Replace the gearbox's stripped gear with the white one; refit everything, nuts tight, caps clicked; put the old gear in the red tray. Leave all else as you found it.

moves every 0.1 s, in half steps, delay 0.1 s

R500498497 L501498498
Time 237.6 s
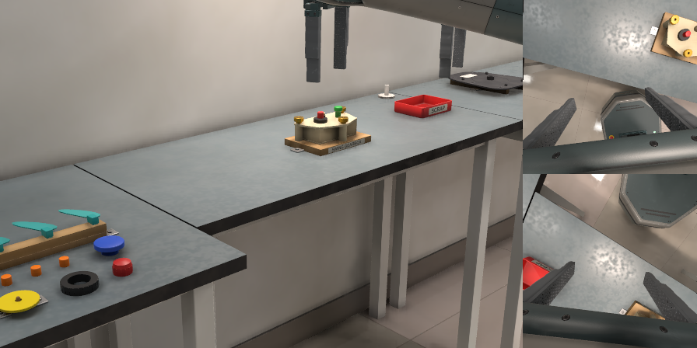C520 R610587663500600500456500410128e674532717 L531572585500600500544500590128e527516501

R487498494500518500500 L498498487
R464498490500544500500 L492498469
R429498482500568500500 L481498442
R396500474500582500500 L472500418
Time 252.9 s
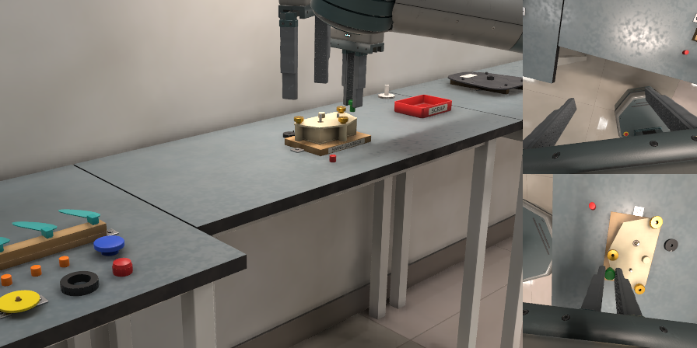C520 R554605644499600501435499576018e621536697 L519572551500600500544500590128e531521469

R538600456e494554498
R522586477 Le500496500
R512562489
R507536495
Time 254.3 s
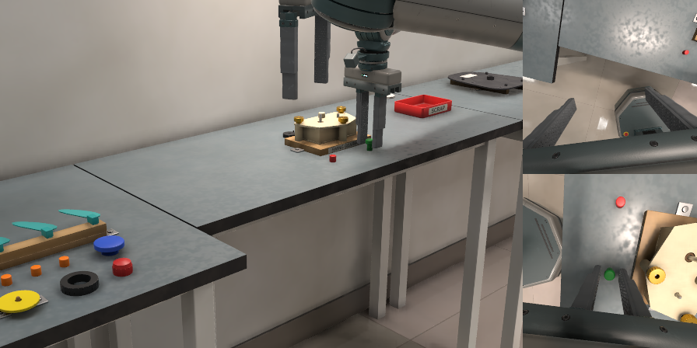C520 R560623637500600500435500576034e619544696 L519572551500600500544500590128e531520469

R503474500
R500450500499508502500
R487422502499544502500
R471404507500586500500
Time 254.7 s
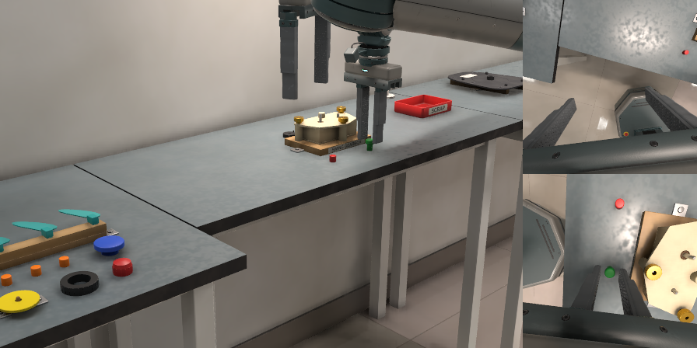C520 R560617637500600500439500579034e620541697 L519572551500600500544500590128e531520469

R443406512500620500500
R416420515500636500500
R395444521500642500500
R384462522500644500500
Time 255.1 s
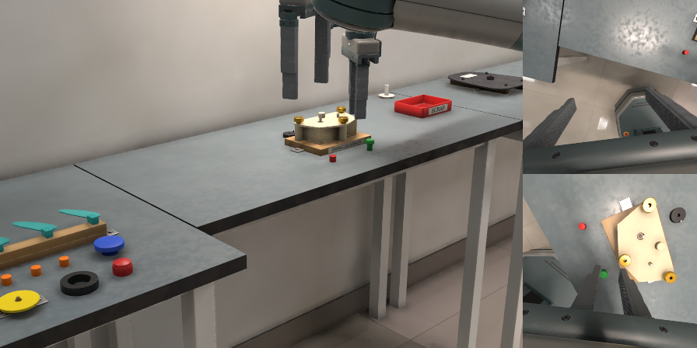C520 R548604639500600500502500600034e615535693 L519572551500600500544500590128e531520469

R379482525500644500500e431488436
R379496525502644501500e431494430
R386514523502644501500e432506429
R401528521503644503500e441516434
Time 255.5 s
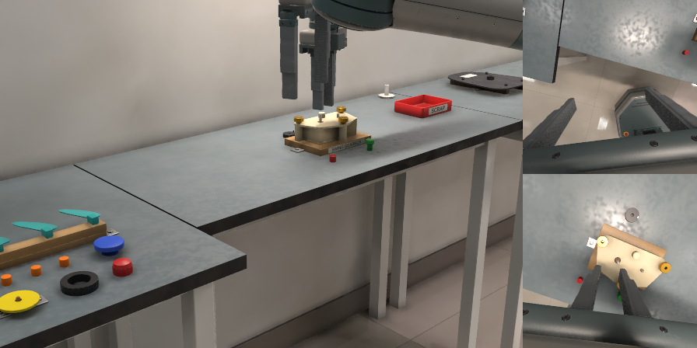C520 R529602643501600499572500569034e604533683 L519572551500600500544500590128e531520469

R432538515502644501500
R464544509503644503500
R488538505502644501500
R497526503502636501500
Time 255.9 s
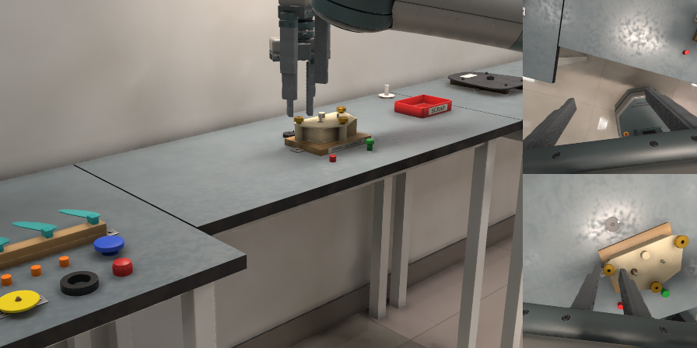C520 R520609644501600500600499498034e599536677 L519572551500600500544500590128e531520469

R502514501500600503500
R502506501502558501500
R503502500
R503500500500508500500
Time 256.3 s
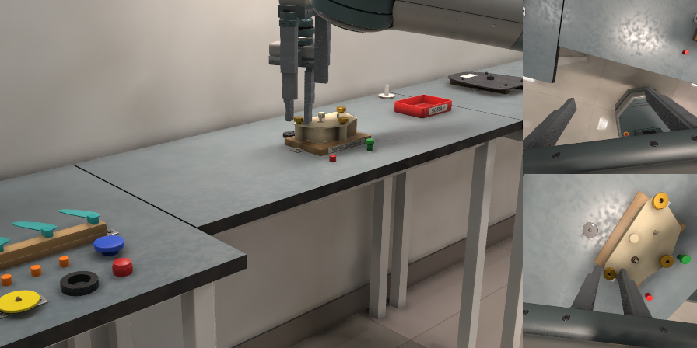C520 R520611645500600500590500456034e599537677 L519572551500600500544500590128e531520469

hold
hold
R502498501500488500466
R502498501500470500500
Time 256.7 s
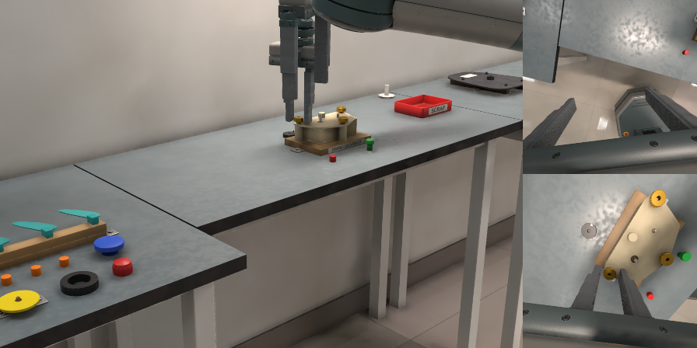C520 R520611644500600500590500456020e599537677 L519572551500600500544500590128e531520469

R503498500500432500500
R503498500500394500500
R503498500500366500500
R503498500500352500500
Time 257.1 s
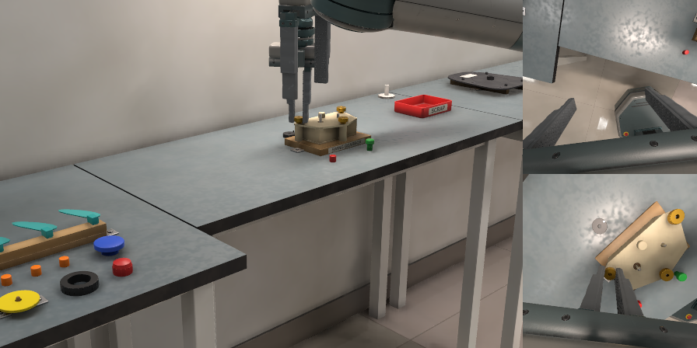C520 R520611644500600500600500501020e599538677 L519572551500600500544500590128e531520469

R502498501500348500500
R502498501500346500500
R502498501500346500500
R502498501500346500500
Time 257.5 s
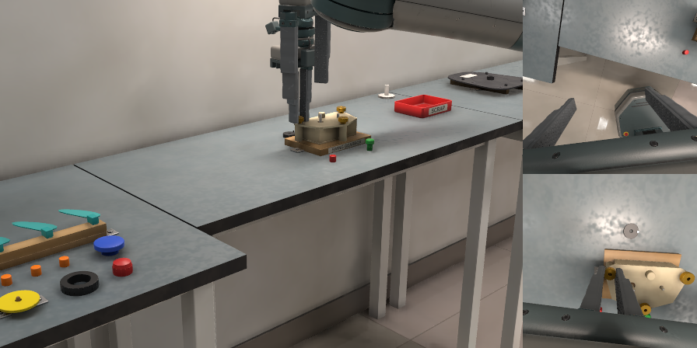C520 R520611645500600500567500574020e599539677 L519572551500600500544500590128e531520469

R502498501500346500500
R500498500500346500500
R500498500500346500500
R501498498500346500500
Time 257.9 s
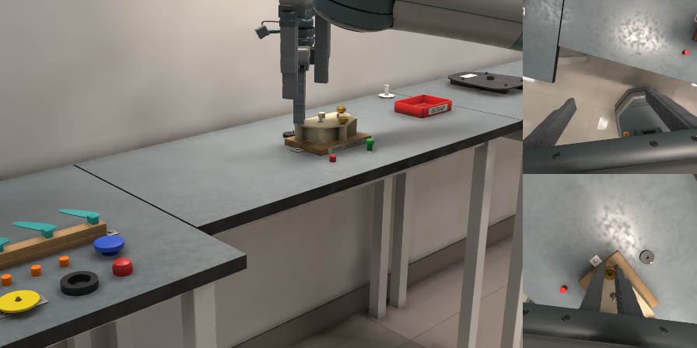C520 R520611645500600500490500599020e599539677 L519572551500600500544500590128e531520469

R501498498500344500500
R501498498500344500500
R501498498500344500500
R501498498500346500500
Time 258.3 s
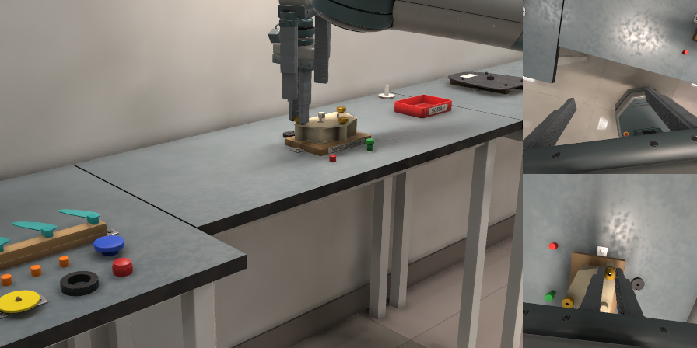C520 R520611645500600500419500559020e600540677 L519572551500600500544500590128e531520469

R501498498500346500500
R501498498500346500500e495496493
R503498497500346500500
R503498497500346500500
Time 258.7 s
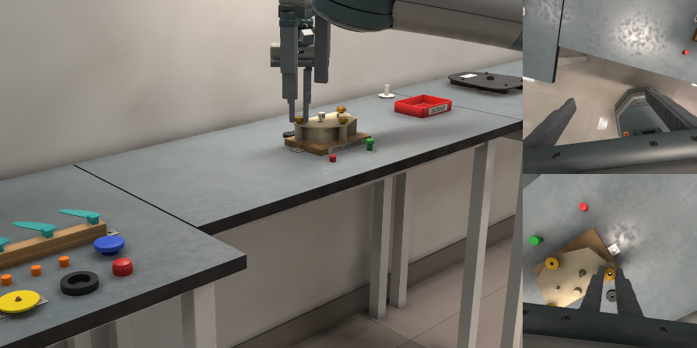C520 R520611645500600500402500479020e600539677 L519572551500600500544500590128e531520469

R503498497500346500500
R503498497500346500500
R504498498500344500500
R504498498500352500500
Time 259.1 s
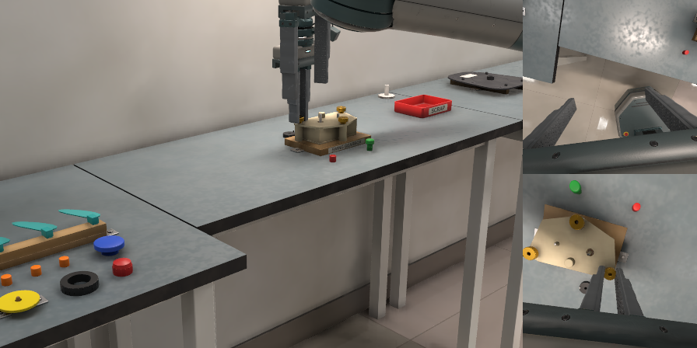C520 R520611645500600500450500414020e600540677 L519572551500600500544500590128e531520469

R504500498500392500500
R504500498500438500500
hold
hold
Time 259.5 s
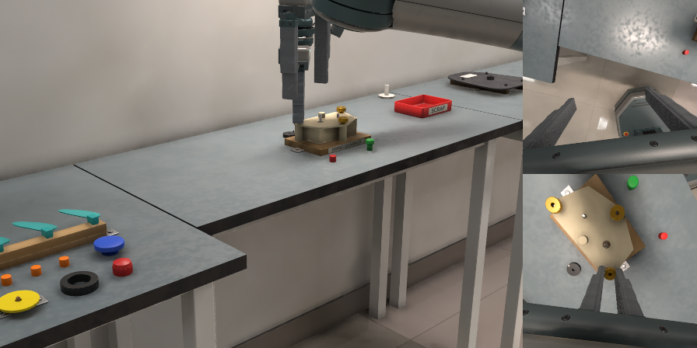C520 R520611645500600500494500400020e599540677 L519572551500600500544500590128e531520469

hold
hold
R504500498500512500510
R504500498500530500500
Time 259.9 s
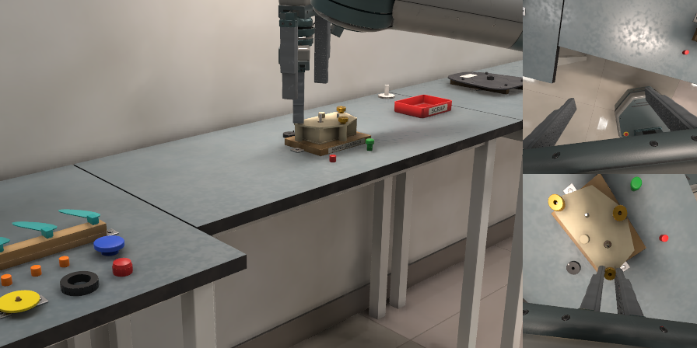C520 R520611645500600500494500400028e599540677 L519572551500600500544500590128e531520469

R503498500500570500500
R503498503500606500500
R503498503500634500500
R503498500500648500500
